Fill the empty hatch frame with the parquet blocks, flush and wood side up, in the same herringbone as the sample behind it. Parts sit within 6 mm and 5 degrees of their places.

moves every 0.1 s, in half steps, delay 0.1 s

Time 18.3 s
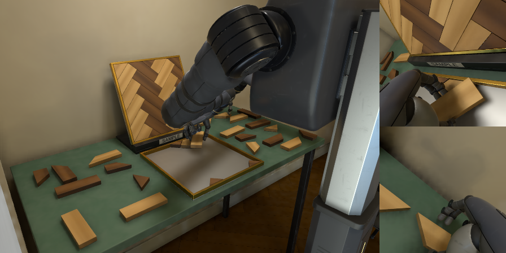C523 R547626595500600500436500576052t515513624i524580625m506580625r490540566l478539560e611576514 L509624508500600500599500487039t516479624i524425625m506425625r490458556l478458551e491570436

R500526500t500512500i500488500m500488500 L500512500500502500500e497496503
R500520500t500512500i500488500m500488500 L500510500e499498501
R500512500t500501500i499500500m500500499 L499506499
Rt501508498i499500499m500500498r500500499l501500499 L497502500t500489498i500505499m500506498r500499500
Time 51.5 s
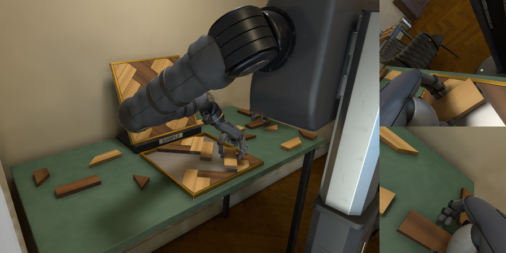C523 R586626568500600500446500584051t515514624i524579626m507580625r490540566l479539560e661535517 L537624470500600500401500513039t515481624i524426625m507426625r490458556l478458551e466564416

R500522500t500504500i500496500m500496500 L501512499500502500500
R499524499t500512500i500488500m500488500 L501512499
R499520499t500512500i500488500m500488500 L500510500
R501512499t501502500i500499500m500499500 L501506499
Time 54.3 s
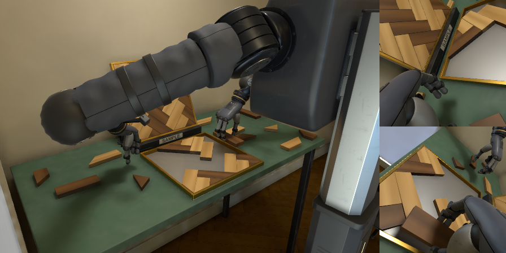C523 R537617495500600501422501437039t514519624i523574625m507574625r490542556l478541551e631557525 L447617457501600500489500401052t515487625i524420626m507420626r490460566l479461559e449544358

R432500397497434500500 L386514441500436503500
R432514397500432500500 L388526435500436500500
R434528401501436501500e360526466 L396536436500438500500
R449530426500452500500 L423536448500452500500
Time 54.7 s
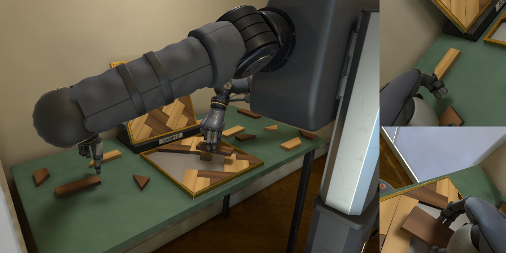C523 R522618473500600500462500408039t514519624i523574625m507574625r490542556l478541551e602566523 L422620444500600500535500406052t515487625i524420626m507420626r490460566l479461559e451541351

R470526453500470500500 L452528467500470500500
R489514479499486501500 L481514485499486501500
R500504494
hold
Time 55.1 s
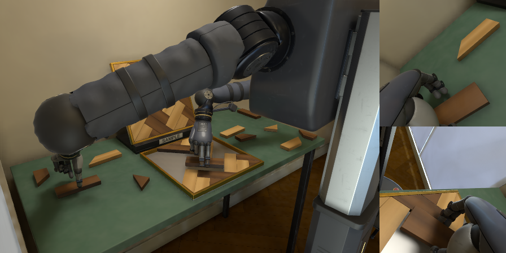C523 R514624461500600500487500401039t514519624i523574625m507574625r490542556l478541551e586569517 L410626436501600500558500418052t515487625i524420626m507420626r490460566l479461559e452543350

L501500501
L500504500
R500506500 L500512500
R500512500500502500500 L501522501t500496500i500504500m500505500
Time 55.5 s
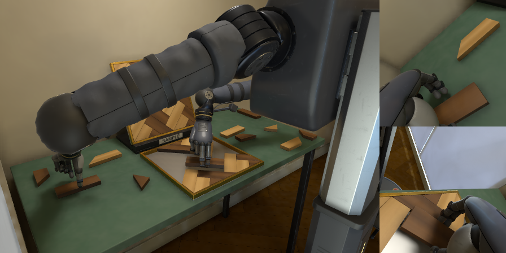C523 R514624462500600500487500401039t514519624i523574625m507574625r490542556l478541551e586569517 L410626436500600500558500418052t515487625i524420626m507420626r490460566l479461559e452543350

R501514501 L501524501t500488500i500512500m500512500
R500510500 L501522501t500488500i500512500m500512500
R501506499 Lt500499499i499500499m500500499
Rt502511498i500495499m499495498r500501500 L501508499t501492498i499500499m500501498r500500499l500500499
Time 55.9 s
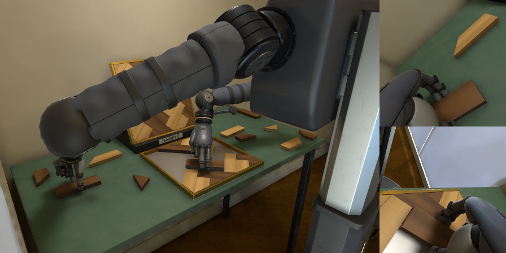C523 R514626462500600500486500401039t514519624i523574625m507574625r490542556l478541551e586570517 L410630437500600500558500418040t514482625i524427626m507427626r490460566l479461559e452546351

R501502499t501504500i500498500m500498500r500501500 Lt502486497i499503499m499504498r500500497l500500497
Rt500499500i500501500m500501500r500499500 L501500499i499506499m499506498
Rt500498500i500502500m500502500r500499500 L500496500t501486498i499508499m500508498r500500497l501499497
Rt500497500i500503500m500503500 L500488500m500508498r500500497
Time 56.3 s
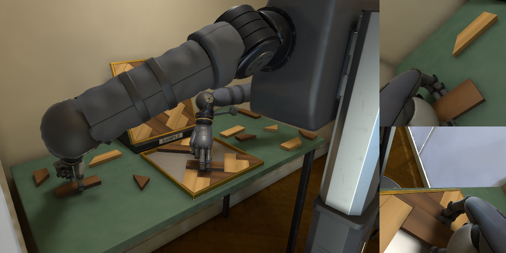C523 R515627461500600500486500401041t514518624i524574625m506575626r490543556l478541551e586570516 L411631436500600499558500418040t515480624i523426625m506426625r490460563l479461557e453546352

R500492500t500496500i500504500m500504500 L500474500l501499498
R501484501m500504500r500500503l500499501 L501464501i500507499r500500497l500500498
R515472511501508501500r500499504l501498505 L512462508500504500500
R531464526501520501500i500501500r500499507l500499504 L526464516500506500500r500499497l500500498
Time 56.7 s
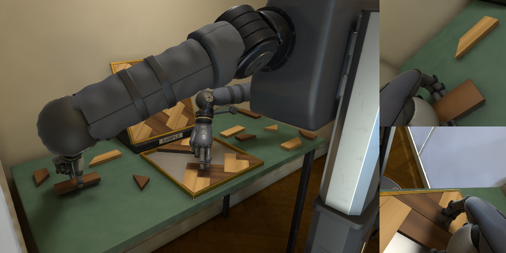C523 R515626461500600500486500401050t514514624i524579625m506579625r490542557l478541552e586570517 L411627436500600500558500418039t515481624i523427625m506427625r490460560l479460554e452544350

R557462550500540503500t501500500 L546464529500512500500
R579468573500558503500r500499504l500500502 L562464539500516500500e494488503
R586480590502566504500r500500502 L577470546500520500500r500499498l500499499
R580492599502566504500r500500502l501500502 L583480549500520500500
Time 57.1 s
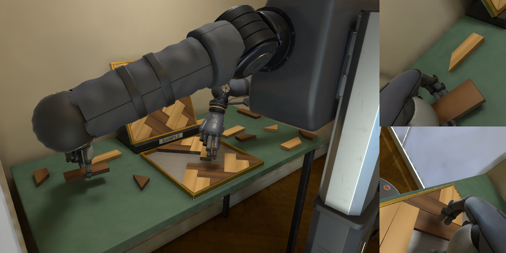C523 R525618471498600501459500409051t515514624i524579625m506580625r490540564l478540556e606566523 L419620442500600500551500414039t515481624i524427625m506427625r490459558l479460552e452541349

R568500603503566503500 L584492550501522499500
R555502608504566504500l500500502 L583498549501522499500t500485497r499499499l500499499
R540502613506566503500 L583502549500522500500
R529500619504564501500 L584500550500522500500
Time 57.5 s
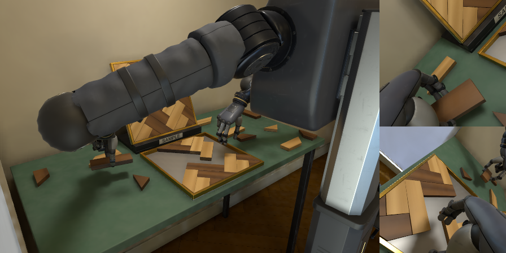C523 R540617493496600504421500439051t515514624i524579625m506580625r490540566l478540558e636555524 L437617452500600500537500407039t515481624i524427625m506427625r490458556l478458551e451544353

R513500621504564501500l501499501 L583500552500522500500
R498500623506566503500 L581500550500520500500
R481502621506566500500 L583500549500520500500e499526548
R471500620506566500500 L583500549501522499500e499524554
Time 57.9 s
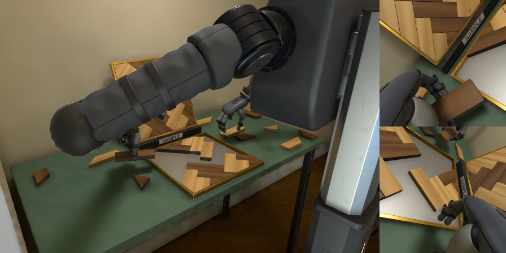C523 R544617516498600508403500477051t515514624i524579625m506580625r490540566l479539560e645550522 L453617462499600500523500403039t514481624i524427625m506426625r489457556l478458551e451551361

R458500616506566500500 L581500550501522499500
R449502614507568498500e434548504 L583500552500522500500
R439508610507568498500e412552504 L584504550500522500500
R432514606506566497500 L581510550500520500500
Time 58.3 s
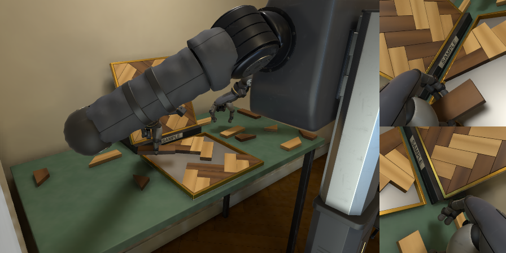C523 R537617544504599511405500531051t515514624i524579625m506580625r490540566l479539560e636557523 L473617474500600500505500400039t514481624i524427625m506426625r489457556l478458551e452557373

R425526602506566497500 L577520546500518500500
R423534595506564497500 L570524542500518500500
R440536568504548496500 L552524532501514499500
R461528540503530497500 L533520520501510499500
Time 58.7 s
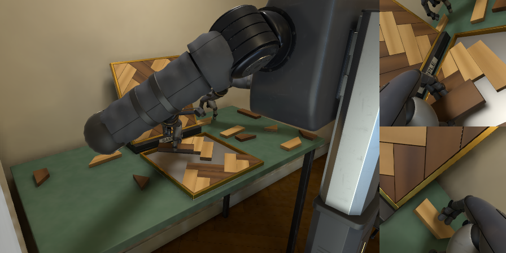C523 R524621565510599511427500568051t515514624i524579625m506580625r490540566l479539560e612567522 L488620483499600500493500400039t514481624i524427625m506426625r489457556l478458551e456564386

R479514516504514498500 L517512508
R492502503503504500500 L507502501
hold
R499500499
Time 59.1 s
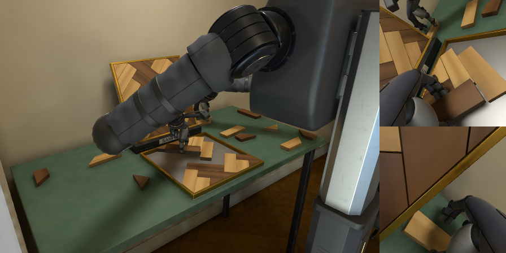C523 R517626573514599510441500581051t515514624i524579625m506580625r490540566l479539560e601569521 L494624487500600500487500401039t514481624i524427625m506426625r489457556l478458551e458566390

hold
hold
R500500497
hold
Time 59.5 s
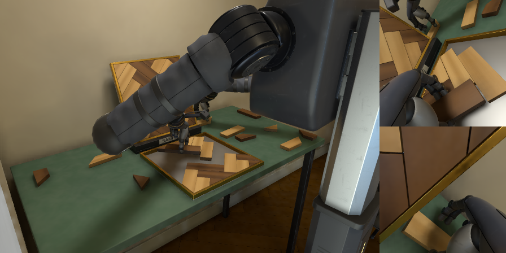C523 R517626573514598510441500581051t515514624i524579625m506580625r490540566l479539560e601569521 L494624487500600500487500401039t514481624i524427625m506426625r489457556l478458551e458566390

hold
R499500499
hold
hold
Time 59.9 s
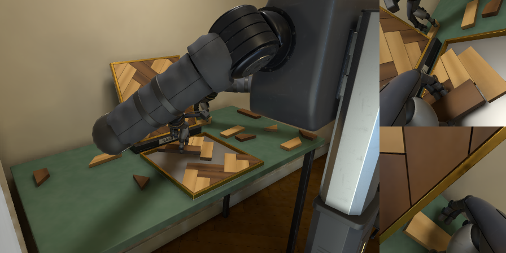C523 R517626572514598510441500581051t515514624i524579625m506580625r490540566l479539560e601569520 L494624487500600500487500401039t514481624i524427625m506426625r489457556l478458551e458566390

L500506500
L500512500499498501500
L503514500
L503512500
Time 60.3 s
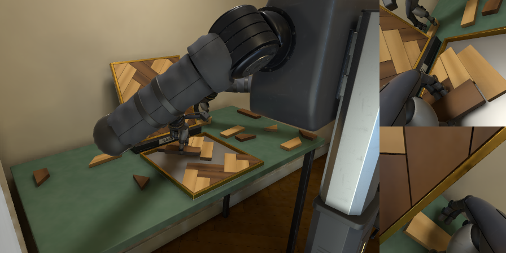C523 R517626572514598510441500581051t515514624i524579625m506580625r490540566l479539560e601569520 L494626487500600500487500401039t514481624i524427625m506426625r489457556l478458551e458566390

L504506501t502485498m500507499
L503502503t502489498i500505499m500505499
Lt500496500i500502500m500502500
L500502500t500501500i500499500m500499500
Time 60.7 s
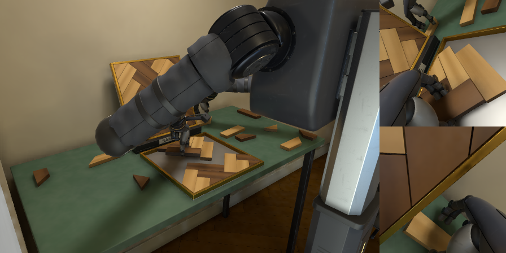C523 R517626572514598510441500581051t515514624i524579625m506580625r490540566l479539560e601569520 L495627487500600500488500401040t515481624i524426625m507426625r489457556l478458551e459567390

Lt500502500i500498500m500498500
Lt500503500i500497500m500497500
L500492500t500504500i500496500m500496500
L499484499500498500500i500496500r500500503l501502503
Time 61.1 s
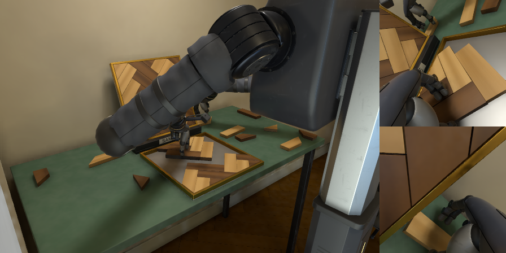C523 R517626572514598510441500581051t515514624i524579625m506580625r490540566l479539560e601569520 L495627487500600500487500401046t514484625i524424625m507423626r489457556l478458551e459567390

L483472495500492497500r500501503l501503504
L461464489500480497500m500499500r500502507l500501503
L428462477500462494500t501500500r500501503l500501502e481480461
L400468467500444492500r500500502l501502503e482478446
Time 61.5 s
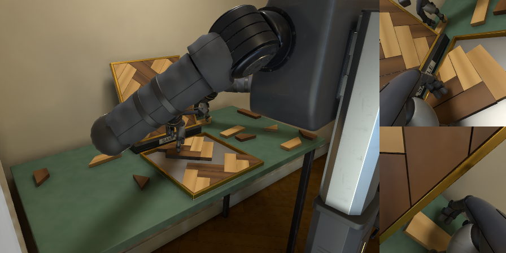C523 R517626572514599510441500581051t515514624i524579625m506580625r490540566l479539560e601569520 L489621485501600500498500400051t514487625i524420625m507421626r490459561l478460554e457565388

L384480464501436490500r500500502l501502503
L382492462504436490500
L381500464505436491500r500500502l501500502
L383500465504436493500r500500502
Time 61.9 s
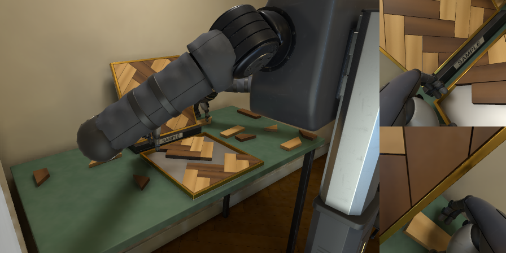C523 R517626572514598510441500581051t515514624i524579625m506580625r490540566l479539560e601569520 L465617478508600504543500410051t515486625i524420625m507421626r490459563l479462558e455562376

L384500464504436493500r500500502l500499501
L385500462505436494500l500499501e500494476
L385502462507436495500e499496483
L385502462508436497500e501500490
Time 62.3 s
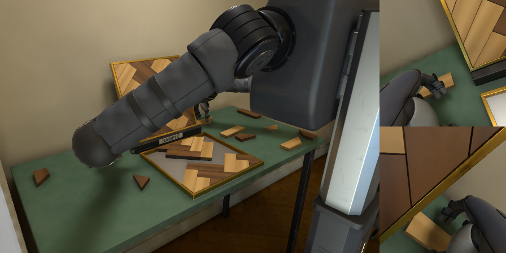C523 R517626572514598510441500581051t515514624i524579625m506580625r490540566l479539560e601569520 L440617471510599512580499439051t515486625i524420625m507421626r490459565l479461559e455561369

L387500464508436497500
L387498464510436498500
L387500464510436498500
L387502464508436500500
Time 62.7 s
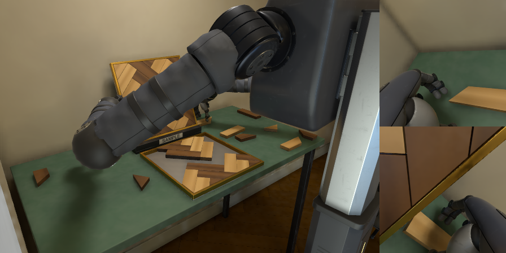C523 R517626572514598510441500581051t515514624i524579625m506580625r490540566l479539560e601569520 L415617463504597523598500483051t515486625i524420625m507421626r490459566l479461559e456562368

L387508464509436502500e499506540
L388516465509434502500e499506551
L388528465510434504500e501508566
L394536467509438505500
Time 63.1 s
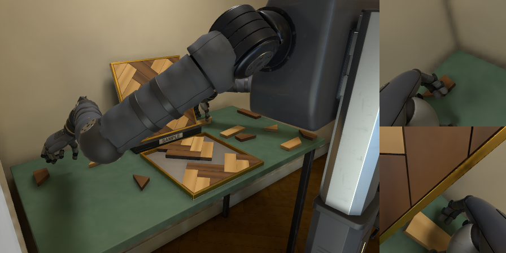C523 R517626572514598510441500581051t515514624i524579625m506580625r490540566l479539560e601569520 L390620455492595529595499530051t515486625i524420625m507421626r490459566l479461559e456563376

L420534478504454504500
L451526488502472504500
L477514495500486503500
hold
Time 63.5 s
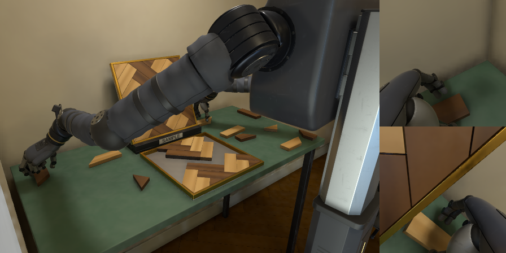C523 R517626572514598510441500581051t515514624i524579625m506580625r490540566l479539560e601569520 L375626451482594528583499556051t515486625i524420625m507420626r490459566l479461559e457564391

hold
hold
L503512500
L503524500t500496500i500504500m500505500
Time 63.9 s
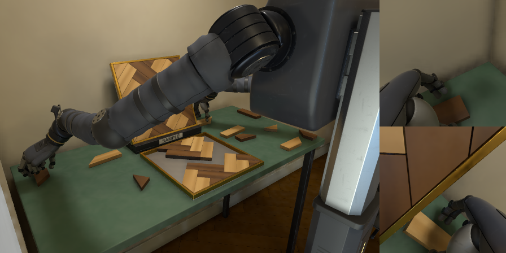C523 R517626572514598510441500581051t515514624i524579625m506580625r490540566l479539560e601569520 L374626451480594528581500558051t515486625i524420625m507421626r490459566l479461559e457564393

L503526500t500488500i500512500m500513500
L500520500t500488500i500512500
L500512500t500498499i499500499m499501499
Lt500491498i499500499m499501498r500500499l500500499
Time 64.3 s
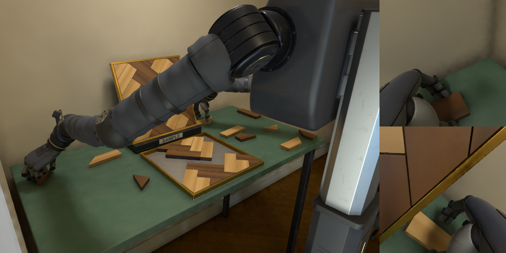C523 R517626572514598510441500581051t515514624i524579625m506580625r490540566l479539560e601569520 L375631451480594528581500558040t515483625i525428626m507428627r490459566l479461559e458565395

Lt501486497i499503499m499504498r500500497l501500497
Lt501486497i499506499m500506498
L501498499t501486497i499508499m500508498r500500497l501499497
L501492499r500500497
